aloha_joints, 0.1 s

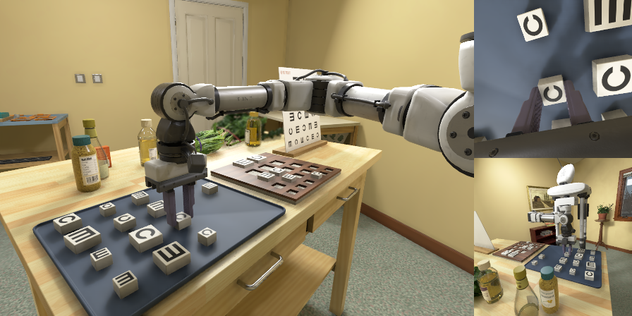R joints 36 94 -90 112 -87 88 -103, 673 158 28, 0 0 -100, 2 100 0, 30. Torso joints 655. Base. Camera 284 430 288, 63 -72 -29, -75 -66 1
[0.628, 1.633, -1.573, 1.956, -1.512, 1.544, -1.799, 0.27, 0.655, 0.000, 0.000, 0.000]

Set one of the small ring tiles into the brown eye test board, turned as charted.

[0.645, 1.655, -1.543, 1.963, -1.481, 1.563, -1.781, 0.00, 0.655, 0.000, 0.000, 0.000]
